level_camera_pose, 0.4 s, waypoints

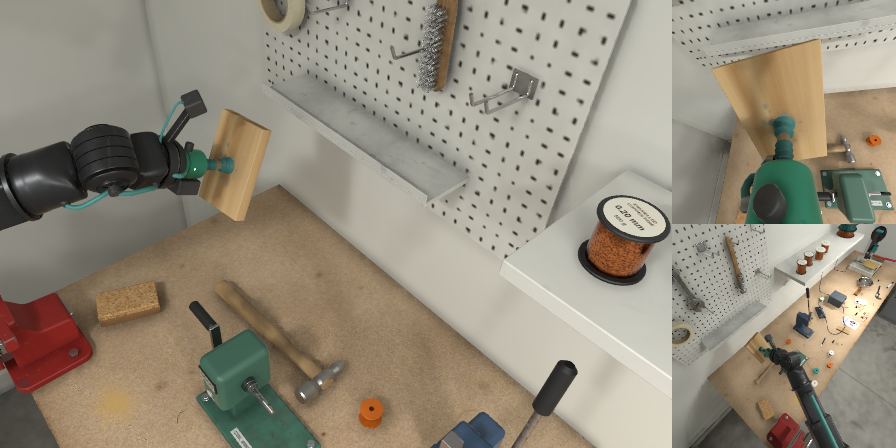R -140 517 679, 62 49 61, 72 -6 -69, 0. Camera 888, 2 68 73, 100 -3 0
R465629420562549561572494431000

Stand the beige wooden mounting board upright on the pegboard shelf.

R492611435575510566566498425000
